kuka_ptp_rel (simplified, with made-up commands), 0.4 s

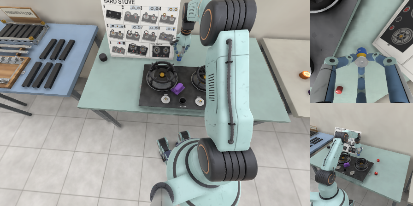R joints 15 44 66 3 60 3, 588 -163 85, 0 0 -100, 95 -32 0, 27, tips 0 -21 145, 19 11 145, -19 11 146. Torso joints 220. Base. Head -17 66. Camera 33 192 664, 39 -12 -91, -30 -96 0

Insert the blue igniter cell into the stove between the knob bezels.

PTP_REL {A1 -0.54, A2 -14.92, A3 21.74, A4 0.11, A5 -6.80, A6 0.20}
GRIP(12.4)
